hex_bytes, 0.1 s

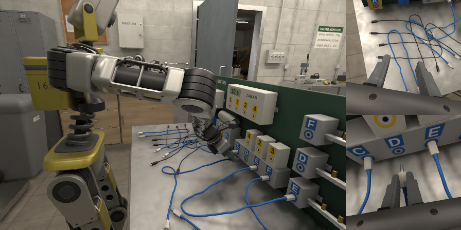R 249 374 651, 66 74 14, 20 0 -98, 12. L -88 159 1107, 57 81 -13, -22 0 -98, 46. Base. Camera 445, 0 29 96, 100 -1 0

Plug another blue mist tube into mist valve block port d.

82B80082A800800800FF1800800800800800800942800800800
